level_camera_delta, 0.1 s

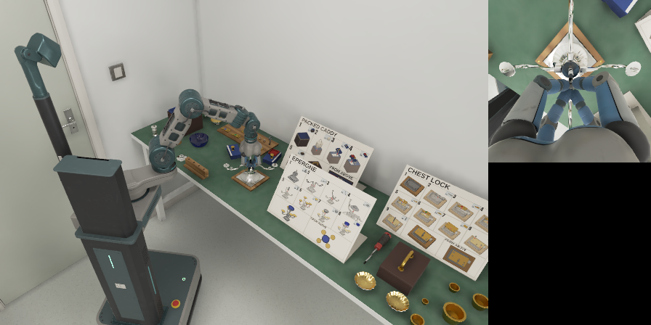R 33 1078 1362, 1 100 7, 72 5 -70, 7, tips 0 -13 157, 20 0 156, 0 12 155, -7 0 155. Base. Camera 2001, 0 62 79, 100 0 0

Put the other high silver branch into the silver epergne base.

R500509499500500500493t500521487i471500482m501474481r525500482 B500500500
